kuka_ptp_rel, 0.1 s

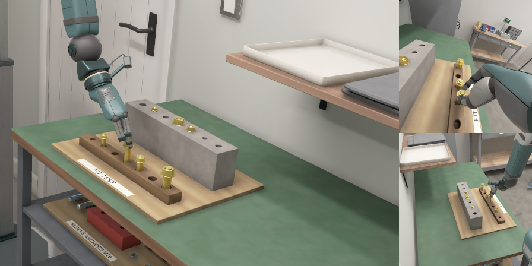R joints 0 68 92 -23 34, 683 34 90, 16 34 -93, 90 -44 0, 5, tips 16 33 124, 16 63 125, 7 44 73. Torso joints 866. Base. Camera 1711 -802 657, -64 67 -37, 69 72 11

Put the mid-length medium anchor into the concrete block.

PTP_REL {A1 0.00, A2 -0.14, A3 0.11, A4 0.03, A5 0.00}
GRIP(0.0)
SET_thumb({thumb_x 0.3, thumb_y 1.7, thumb_z -1.6})
SET_index({index_x 0.2, index_y -2.7, index_z -2.3})
